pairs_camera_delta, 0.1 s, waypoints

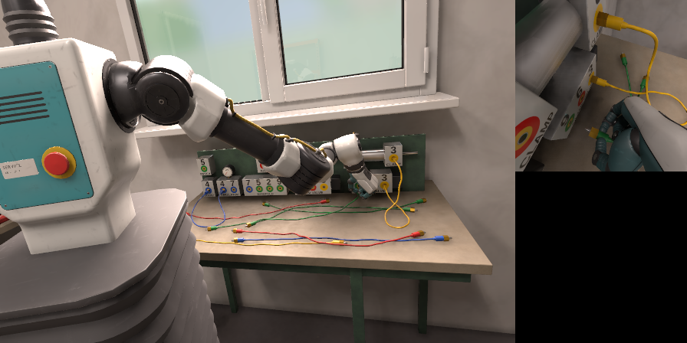R 357 83 1060, -13 67 73, 92 35 -16, 0, tips 16 36 106, 18 57 109, 7 45 62, -10 43 56, -22 42 51. Base. Camera 478, -14 -95 -29

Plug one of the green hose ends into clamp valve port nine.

position x=+3 y=-4 z=+11 rotation rx=+0.6 ry=+0.1 rz=-0.2 thumb thumb_x=+6 thumb_y=+26 thumb_z=-20 index index_x=+7 index_y=-28 index_z=-24 middle middle_x=+0 middle_y=+0 middle_z=+0 ring ring_x=+0 ring_y=-1 ring_z=+0 little little_x=+0 little_y=+0 little_z=+0 | base forward=+0 left=+0 turn_left=+0.0
